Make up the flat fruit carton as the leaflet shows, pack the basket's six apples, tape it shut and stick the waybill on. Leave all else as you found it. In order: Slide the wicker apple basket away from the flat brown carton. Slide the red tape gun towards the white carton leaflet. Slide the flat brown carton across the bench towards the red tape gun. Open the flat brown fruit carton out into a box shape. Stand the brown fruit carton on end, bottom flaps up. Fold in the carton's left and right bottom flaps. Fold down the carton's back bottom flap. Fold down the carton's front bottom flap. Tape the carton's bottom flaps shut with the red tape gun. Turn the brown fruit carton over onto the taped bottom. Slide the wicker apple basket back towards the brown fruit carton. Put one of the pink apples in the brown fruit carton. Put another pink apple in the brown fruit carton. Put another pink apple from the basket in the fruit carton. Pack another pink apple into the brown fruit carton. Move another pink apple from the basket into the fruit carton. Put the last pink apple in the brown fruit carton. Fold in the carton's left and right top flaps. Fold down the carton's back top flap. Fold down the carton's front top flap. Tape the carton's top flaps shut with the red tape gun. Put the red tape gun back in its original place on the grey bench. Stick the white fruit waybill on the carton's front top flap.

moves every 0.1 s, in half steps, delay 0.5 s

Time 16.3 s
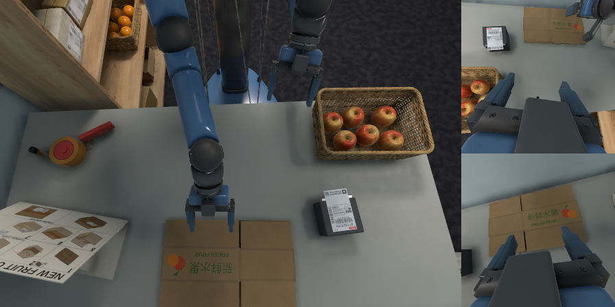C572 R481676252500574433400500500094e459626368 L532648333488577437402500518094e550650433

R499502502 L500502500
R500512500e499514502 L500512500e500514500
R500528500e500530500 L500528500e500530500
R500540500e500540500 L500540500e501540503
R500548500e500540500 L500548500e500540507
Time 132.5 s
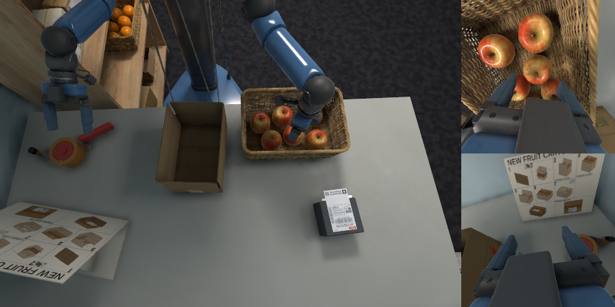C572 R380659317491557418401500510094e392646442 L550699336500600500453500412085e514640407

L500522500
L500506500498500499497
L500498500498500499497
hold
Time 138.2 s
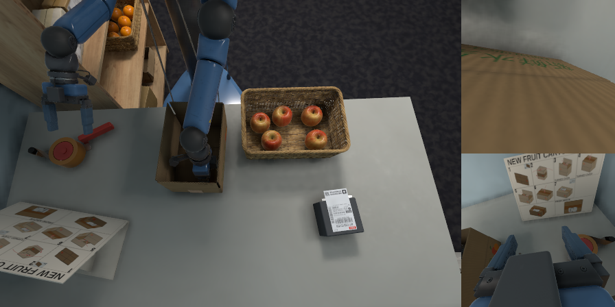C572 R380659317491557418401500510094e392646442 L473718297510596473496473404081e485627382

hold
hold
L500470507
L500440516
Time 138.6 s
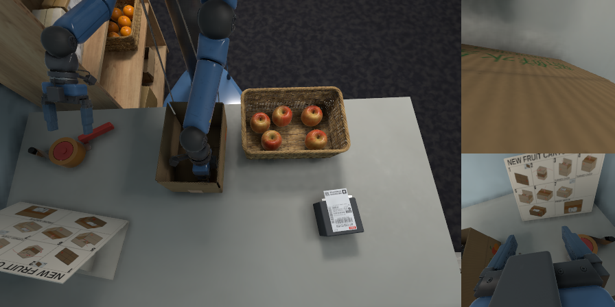C572 R380659317491557418401500510094e392646442 L473718297510596473496473404081e485627382

L495416520499500502500
L488394521500502504504
L481382526499504509500
L475380532499504513500
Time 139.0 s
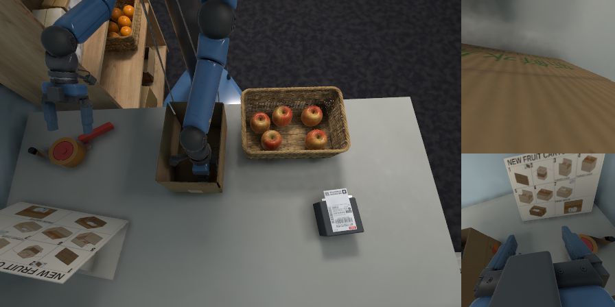C572 R380659317491557418401500510094e392646442 L473718297510596473496473404081e485627382

L495390536499498513500
L530400540500488512500
L567422548501474510500
L591444555500464507500
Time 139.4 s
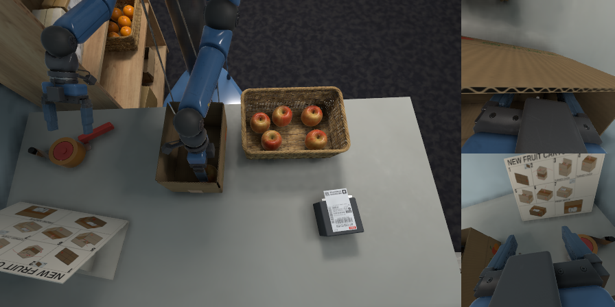C572 R380659317491557418401500510094e392646442 L471697301507596472496472404081e487634394

L605468558501456505500
L610490561504450505500
L613512560506446506500
L612528558508446507500
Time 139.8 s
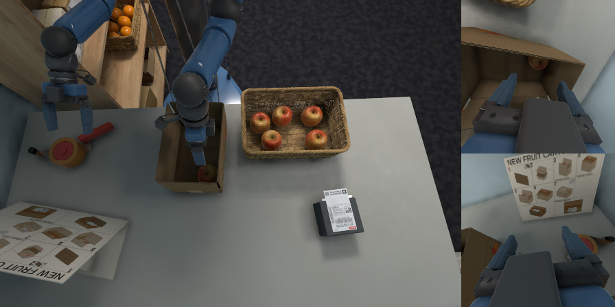C572 R380659317491557418401500510094e392646442 L476672311499596471507471405085e492639403

L610538557508446507500
L607544555509446505500
L608548553509444505500
L609550551509444508500
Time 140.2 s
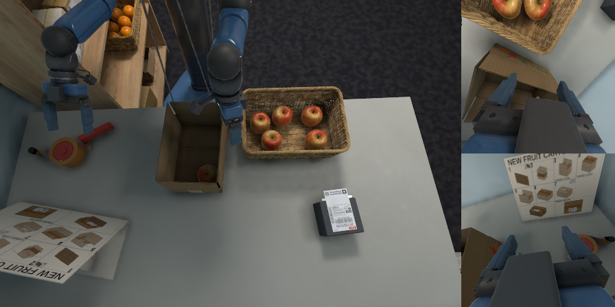C572 R380659317491557418401500510094e392646442 L499669324505596474542474413085e498643414

L608546548509446508500
L609544547509448508500
L610540545510448510500
L613536544510448510500
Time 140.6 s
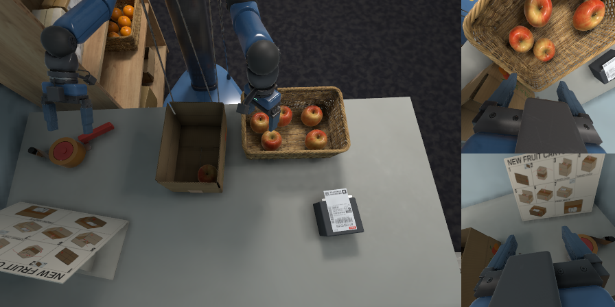C572 R380659317491557418401500510094e392646442 L520677335508598481572481433085e501644420

L610540542509452508500
L601550537508456507500
L571540525506470506500
L531518511502488504500
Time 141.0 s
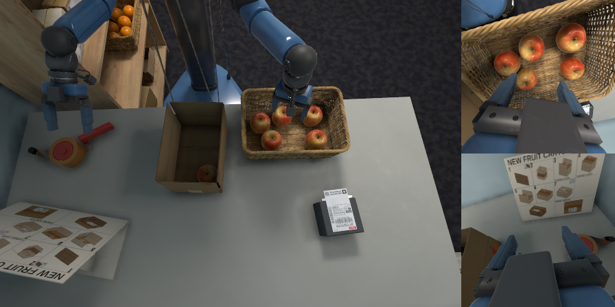C572 R380659317491557418401500510094e392646442 L547688347505600493595493471085e507644421

hold
L500498500499500497500
hold
hold
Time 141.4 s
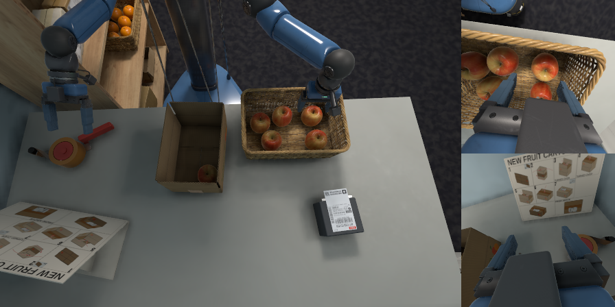C572 R380659317491557418401500510094e392646442 L566697355500600500600500500085e514643417

hold
hold
L501500498
L501500498
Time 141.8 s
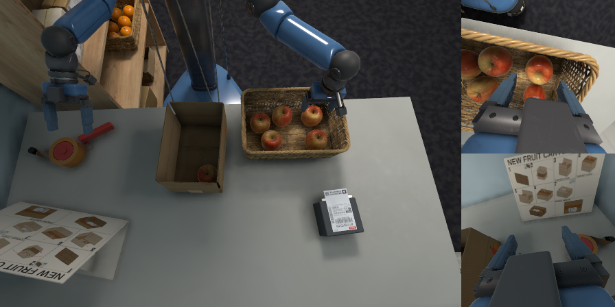C572 R380659317491557418401500510094e392646442 L568698355500600500600500503085e516642416

hold
hold
L502504501
L504528505
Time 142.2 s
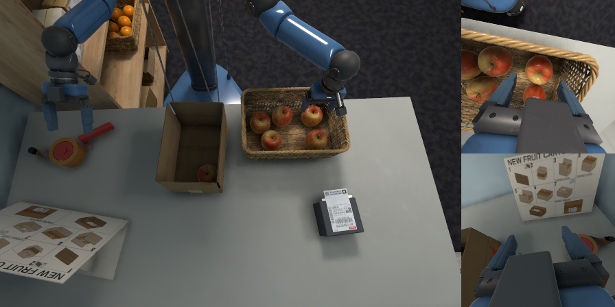C572 R380659317491557418401500510094e392646442 L569698355500600500600500503085e516642416

L508552507
L506562506
L503560502500500500497
L500552500
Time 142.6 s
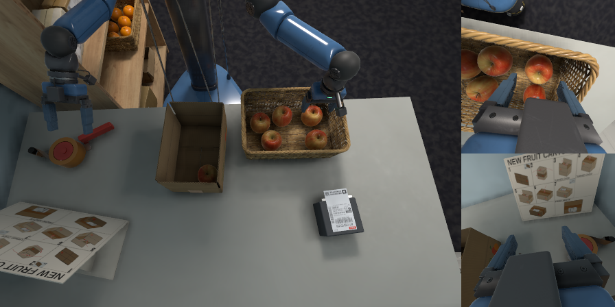C572 R380659317491557418401500510094e392646442 L569698355500600500600500503085e517642416

L500542500
L499524502
L499506502500498500497
hold
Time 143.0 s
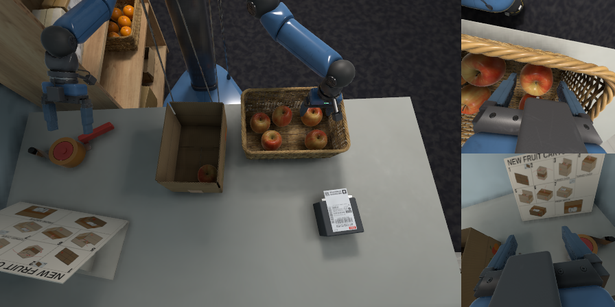C572 R380659317491557418401500510094e392646442 L570710356500600500600500502085e517642416

L500498500500500500497
hold
L500500500500500500497
hold
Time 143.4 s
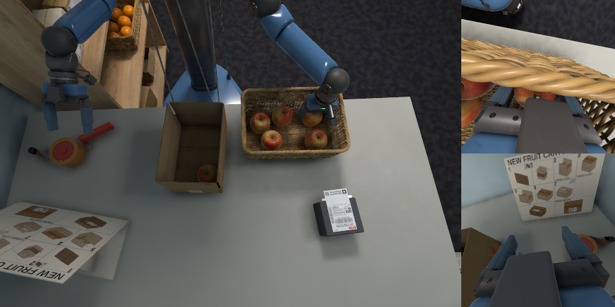C572 R380659317491557418401500510094e392646442 L570718356500600500600500503079e518641414

L500500500500500500497
hold
L500498500500500500497
hold
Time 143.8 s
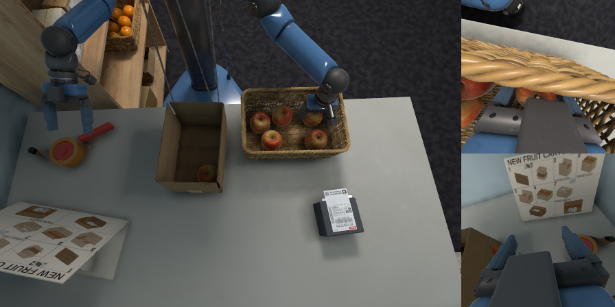C572 R380659317491557418401500510094e392646442 L570717356500600500600500503073e518641415

hold
L500498500500500500497
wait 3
L497454501
L494410499498502499500
L478396490497506501500
L456400480497512501500
L422424462495522501500
L395448446489530503500
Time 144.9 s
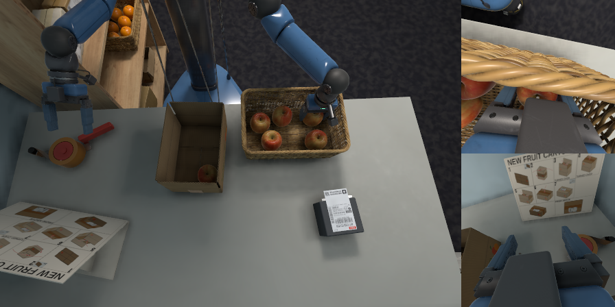C572 R380659317491557418401500510094e392646442 L570717356500600500600500503072e518641414

L386454441489534503500
L384452445489536503500
L384448445487536502500
L385444448488534500500
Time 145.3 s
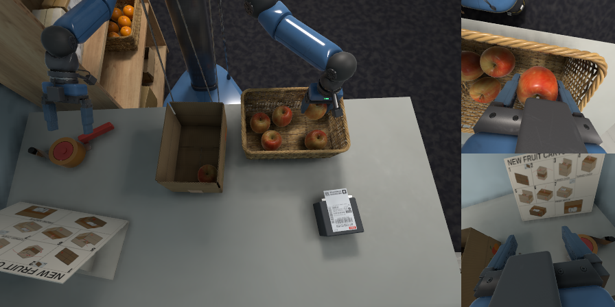C572 R380659317491557418401500510094e392646442 L565697354500600498600500498072e515642417

L384444449488534500500
L383448451488532500500
L380452452489530498500
L378458451489530498500
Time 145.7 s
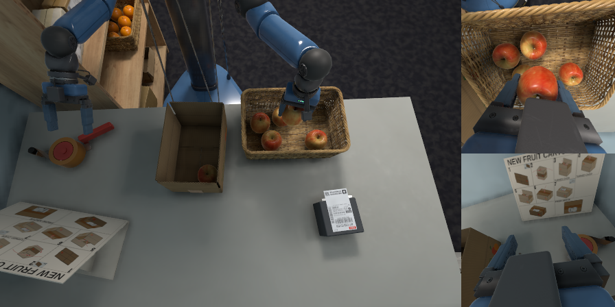C572 R380659317491557419401500510094e392646442 L541686342497600491596500474072e508643417

L376466451489528498500
L375474453489526498500
L374484455492522498500
L372496454492520498500
